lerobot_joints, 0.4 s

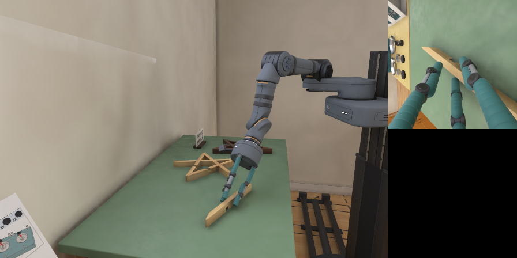R joints 31 -68 74 91 -9 -40 -133, 635 320 32, 46 58 -66, 47 -80 -38, 38. Torso joints 883. Base. Camera 768 1199 486, -3 -97 -24, -100 4 -3
{"j1.pos": 31.1, "j2.pos": -68.0, "j3.pos": 74.1, "j4.pos": 91.3, "j5.pos": -9.2, "j6.pos": -39.8, "j7.pos": -133.1, "grip.pos": 30, "t1.pos": 882.8, "forward.pos": 0.0, "left.pos": 0.0, "turn_left.pos": 0.0}

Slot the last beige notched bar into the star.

{"j1.pos": 31.1, "j2.pos": -68.2, "j3.pos": 74.1, "j4.pos": 91.3, "j5.pos": -9.0, "j6.pos": -40.0, "j7.pos": -133.2, "grip.pos": 0, "t1.pos": 882.8, "forward.pos": 0.0, "left.pos": 0.1, "turn_left.pos": 0.0}
